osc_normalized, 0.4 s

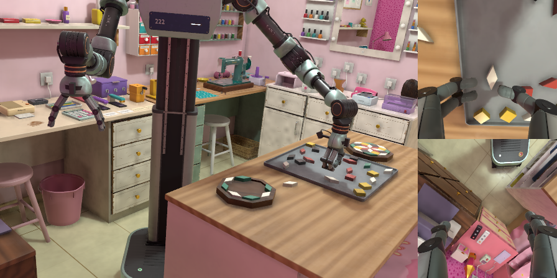R 552 -282 242, 0 0 -100, 0 100 0, 126, tips 0 -75 146, 12 74 147, -12 74 147. L 356 606 60, 0 -1 -100, -70 71 -1, 30, tips 0 25 130, 12 -23 131, -12 -23 131. Base. Camera 1719 21 629, -94 8 -33, 5 100 8

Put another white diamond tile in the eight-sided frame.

[0.000, 0.000, 0.000, 0.000, 0.000, 0.000, -1.00, 0.000, 0.000, 0.000, 0.000, 0.000, 0.000, 0.000, 0.000, 0.000, -0.028, 0.047, 0.002, 0.000, 0.000, 0.000, 0.51, 0.000, 0.000, 0.000, 0.000, 0.000, 0.000, 0.000, 0.000, 0.000, 0.000, 0.000, 0.000]
